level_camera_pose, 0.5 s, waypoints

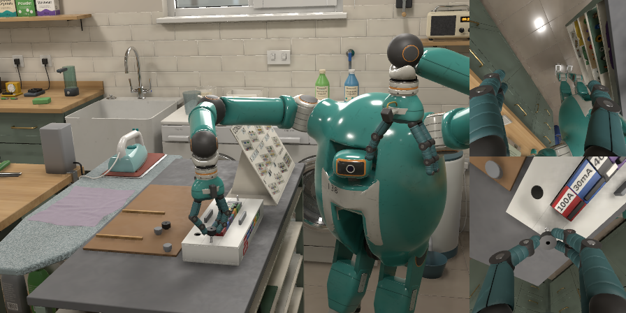R -94 656 1431, 2 100 -1, 90 -1 44, 17, tips 0 -19 145, 12 14 147, -12 17 147. L 340 406 1193, 0 100 0, -73 0 69, 126, tips 0 75 145, 12 -74 147, -12 -74 147. Base. Camera 1647, -1 30 95, 100 5 0
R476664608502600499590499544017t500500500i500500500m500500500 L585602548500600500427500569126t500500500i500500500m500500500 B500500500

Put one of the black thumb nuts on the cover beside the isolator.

R476666609502600499590499544002t500515494i500489496m500487496
